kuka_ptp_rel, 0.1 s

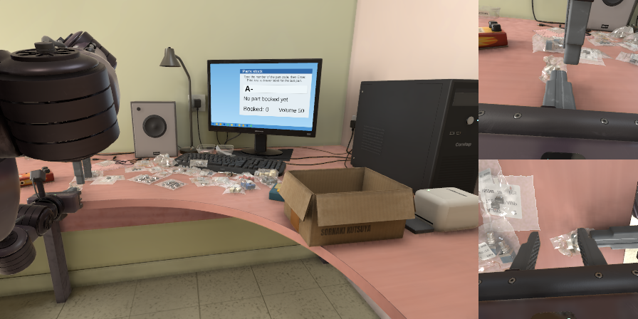R joints 106 -14 -131 42 -68 42 56, 610 21 38, 1 -1 -100, -100 -5 -1, 50. L joints 24 17 -78 97 77 -30 -170, 551 34 13, 100 6 -7, 7 -100 1, 0. Torso joints 539. Camera -236 -384 321, 96 -10 -26, -10 -99 1

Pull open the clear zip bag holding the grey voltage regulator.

R: PTP_REL {A1 0.00, A2 -0.28, A3 -0.37, A4 -0.32, A5 0.01, A6 0.54, A7 -0.50}
L: PTP_REL {A1 -0.15, A2 -0.04, A3 0.12, A4 0.04, A5 -0.05, A6 0.10, A7 -0.09}
